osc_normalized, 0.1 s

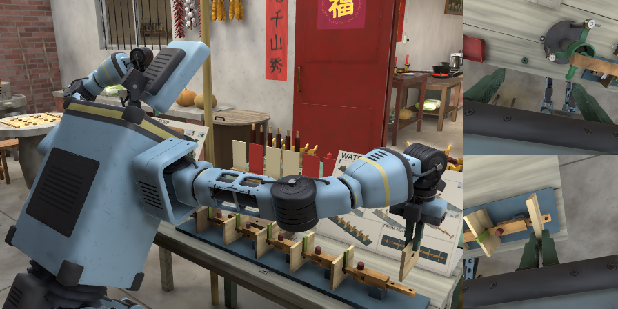R 342 -767 162, 0 1 -100, -1 -100 -1, 7. L 389 270 368, 0 0 -100, 0 -100 0, 110. Base. Camera -585 -997 648, 73 62 -29, 64 -76 -2

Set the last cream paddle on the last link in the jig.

[-0.023, -0.057, -0.069, 0.000, 0.000, 0.000, 1.00, 0.000, 0.000, 0.000, 0.000, 0.000, 0.000, -1.00, 0.000, 0.000, 0.000]
